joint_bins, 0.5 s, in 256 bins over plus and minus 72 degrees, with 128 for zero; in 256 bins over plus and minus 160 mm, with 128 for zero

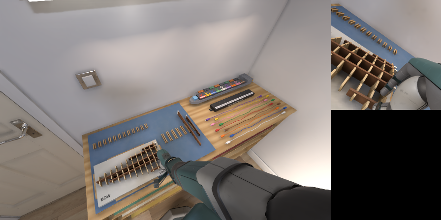R joints -80 17 141 -17 12, 111 425 895, -11 7 -99, 33 94 3, 8, tips 15 31 124, 15 64 126, 7 44 71. Torso joints 613. Base. Head 52 49. Camera -11 235 1562, 41 52 -75, 78 -62 0

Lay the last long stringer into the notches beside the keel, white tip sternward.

137 128 102 173 87 14 128 128 128 128 127 128 128 128 129 128 128 128 128 128 128
